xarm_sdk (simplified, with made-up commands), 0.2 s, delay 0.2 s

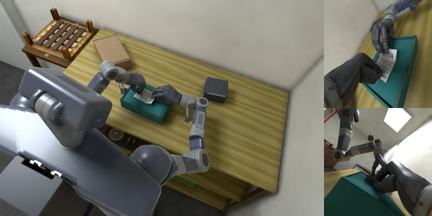R 495 -35 95, -14 84 -53, -9 52 85, 0, tips 15 39 124, 20 54 126, 4 53 124, -12 50 121, -27 51 110. L 494 51 88, 5 -4 -100, -74 67 -6, 0, tips 14 -44 123, 21 -50 125, 4 -49 125, -13 -51 122, -28 -53 109. Base. Camera -114 -290 1053, 50 17 -85, 42 -91 7
right.set_servo_cartesian([494.6, -35.1, 94.5, 121.8, 0.0, -170.6])
right.set_gripper_position(0)
right.move_thumb(15.4, 39.4, 124.0)
right.move_index(20.4, 53.9, 125.5)
right.move_middle(3.8, 53.2, 124.3)
right.move_ring(-12.0, 50.4, 120.6)
right.move_little(-27.2, 50.8, 109.5)
left.set_servo_cartesian([493.6, 51.5, 88.0, -176.5, 0.1, -132.0])
left.set_gripper_position(0)
left.move_thumb(13.9, -43.6, 123.1)
left.move_index(21.0, -50.4, 125.3)
left.move_middle(4.3, -49.3, 124.6)
left.move_ring(-12.9, -50.8, 122.0)
left.move_little(-27.9, -52.9, 109.4)
base.move(0.0, 0.0, 0.0)

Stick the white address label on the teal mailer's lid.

right.set_servo_cartesian([494.9, -35.2, 94.6, 121.8, 0.0, -170.6])
right.set_gripper_position(163)
right.move_thumb(15.4, 28.2, 124.1)
right.move_index(20.6, 62.4, 125.5)
right.move_middle(3.8, 62.0, 125.3)
right.move_ring(-12.0, 62.3, 121.5)
right.move_little(-27.7, 64.3, 109.5)
left.set_servo_cartesian([493.7, 52.2, 84.1, -176.9, 0.0, -132.0])
left.move_thumb(16.8, -56.6, 117.8)
left.move_index(20.4, -41.2, 121.5)
left.move_middle(4.7, -47.0, 123.2)
left.move_ring(-12.9, -51.1, 122.0)
left.move_little(-27.9, -53.3, 109.4)
base.move(-0.2, -0.1, 0.0)
